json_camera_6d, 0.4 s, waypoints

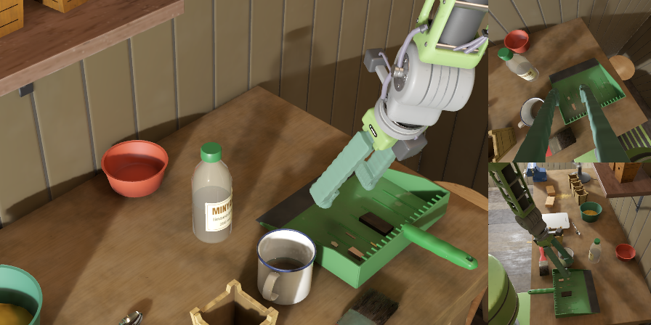R 154 31 1232, -20 41 89, 87 -33 36, 58. Camera 933, 1 -78 -63
{"arm": {"position": [0.154, 0.031, 1.232], "rotation": [-0.443, -0.847, 0.293, 0.873, -0.333, 0.357], "gripper": 0.058}}

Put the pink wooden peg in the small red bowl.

{"arm": {"position": [0.173, 0.090, 1.259], "rotation": [-0.576, -0.732, 0.364, 0.788, -0.379, 0.486], "gripper": 0.058}}
